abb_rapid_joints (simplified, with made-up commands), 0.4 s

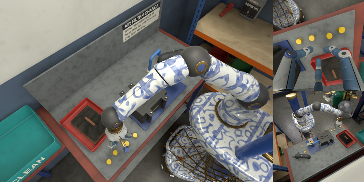R joints -37 52 30 77 -29 59 29, 381 456 935, 1 -2 -100, 72 70 -1, 34, tips 0 -25 147, 21 12 146, -22 13 146. Torso joints 588. Base. Camera 161 575 1725, 36 -39 -85, -73 -69 1
MoveAbsJ [-37.3,52.1,30.2,77.1,-28.6,59.1,28.9], v10, fine, tool0;
g_MoveTo 33.8;
Set_thumb [0.0,-25.3,146.5];
Set_index [21.2,12.1,146.2];
Set_middle [-21.6,12.7,146.4];
Set_torso [588.0];
Set_base [0.0,0.0,0.0];

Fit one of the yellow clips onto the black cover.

MoveAbsJ [-47.4,64.5,30.8,57.7,-31.7,65.1,19.7], v300, fine, tool0;
g_MoveTo 34.3;
Set_thumb [0.0,-25.5,146.6];
Set_index [21.5,12.2,146.3];
Set_middle [-21.2,12.1,146.5];
Set_base [0.0,0.2,0.0];
